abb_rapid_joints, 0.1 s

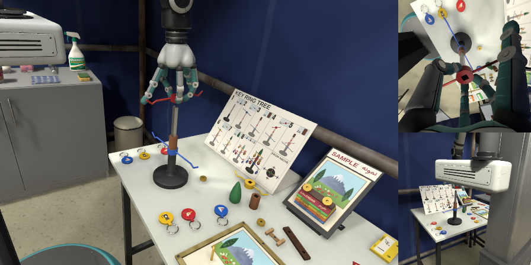R joints 19 22 131 -4 23 65, 438 -136 1063, 5 -4 -100, 17 -98 5, 31, tips 0 -23 146, 100 -32 140, 14 19 147, -14 19 146, -95 -31 143. Torso joints 879. Base. Camera 35 -673 1291, 62 64 -45, 76 -64 11
MoveAbsJ [19.0,22.1,131.2,-3.8,23.3,64.7], vmax, fine, tool0;
g_MoveTo 31.3;
Set_thumb [0.0,-23.1,146.2];
Set_index [99.8,-32.4,140.0];
Set_middle [14.1,19.4,146.6];
Set_ring [-13.9,19.5,146.2];
Set_little [-95.5,-30.9,142.9];
Set_torso [879.1];
Set_base [0.0,0.0,0.0];

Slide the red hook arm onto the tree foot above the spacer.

MoveAbsJ [18.9,22.8,131.3,-3.9,22.5,64.9], vmax, fine, tool0;
g_MoveTo 16.4;
Set_thumb [0.0,-15.1,142.3];
Set_index [99.7,-32.4,140.5];
Set_middle [9.4,12.7,143.0];
Set_ring [-9.3,14.2,143.2];
Set_little [-99.8,-32.2,139.8];
